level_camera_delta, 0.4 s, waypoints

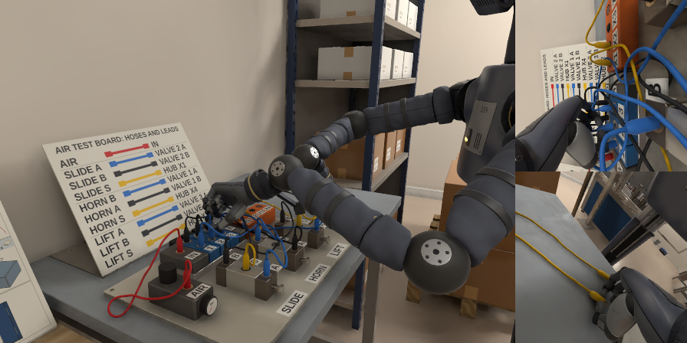R 230 415 979, 0 100 1, 99 0 -14, 0, tips 18 35 106, 19 55 107, 6 45 62, -10 43 56, -22 42 51. L -110 335 775, -67 68 -29, 44 4 -90, 0, tips 17 -36 107, 18 -57 108, 6 -45 63, -10 -41 57, -22 -41 51. Base. Camera 1251, 0 25 97, 100 0 0

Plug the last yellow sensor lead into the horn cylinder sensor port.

R500501500t503518491i505480484m500500500r500500500l501499500 L503510499501498505499t504478486i505520485m500500500r500498499l500500500
